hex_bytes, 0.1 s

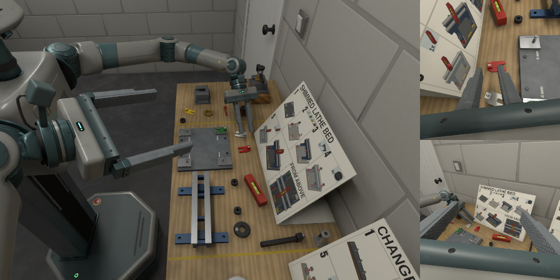R -83 311 354, 76 29 59, 54 23 -81, 128. L 144 700 736, 16 72 -68, -97 0 -24, 30. Base. Camera 769, 0 72 70, 100 0 0

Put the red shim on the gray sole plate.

8008008008008008000008397F38A27D680282EC3D800800800
